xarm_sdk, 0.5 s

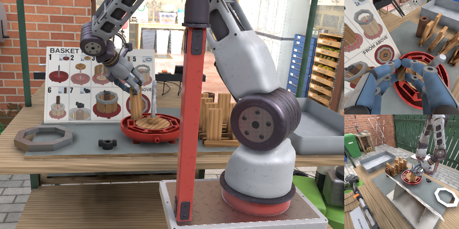R 780 261 179, 50 -52 -69, -72 -69 0, 0, tips 19 -8 144, 18 7 145, -18 10 146, -18 -12 145. Base. Camera -410 334 472, 94 -16 -31, -16 -99 5
arm.set_servo_cartesian([780.2, 261.2, 178.7, 180.0, -46.3, -46.4])
arm.set_gripper_position(0)
arm.move_thumb(18.5, -7.7, 143.9)
arm.move_index(18.4, 7.3, 144.9)
arm.move_middle(-18.4, 10.5, 145.5)
arm.move_ring(-18.4, -12.4, 145.2)
base.move(0.0, 0.0, 0.0)

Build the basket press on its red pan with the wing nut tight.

arm.set_servo_cartesian([786.3, 254.0, 170.6, 180.0, -42.7, -46.4])
arm.move_thumb(17.8, 19.4, 125.9)
arm.move_index(18.4, -33.1, 112.7)
arm.move_middle(-18.4, -33.2, 112.6)
arm.move_ring(-18.4, 30.0, 114.5)
base.move(0.0, 0.2, 0.0)
